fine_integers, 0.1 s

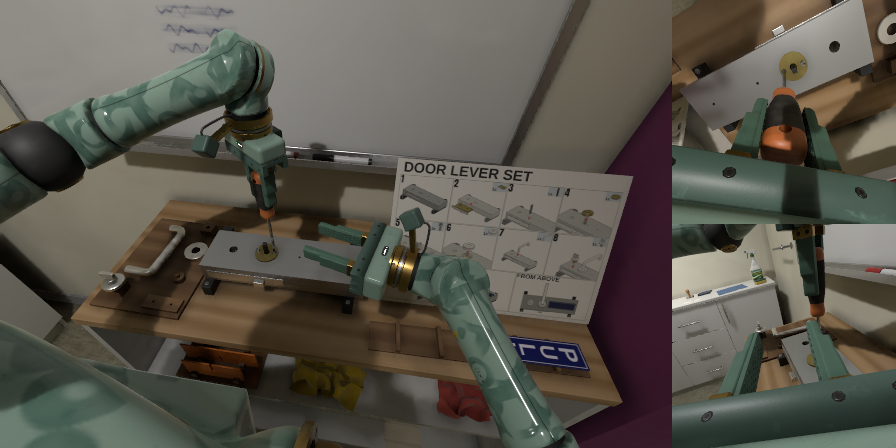R 436 -129 223, 25 97 -1, 97 -25 3, 44. L 519 -12 238, -1 0 -100, 62 79 -1, 33. Base. Camera 105 -202 584, 72 10 -69, 15 -99 1
43562,-12871,22268,-13843,-11093,-14097,4354,51893,-1172,23774,-10255,-29579,119,3256,0,0,0

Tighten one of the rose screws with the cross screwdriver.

43593,-12903,22299,-13852,-11091,-14102,4354,51832,-1139,23619,-17172,-26071,162,0,2,-2,-3
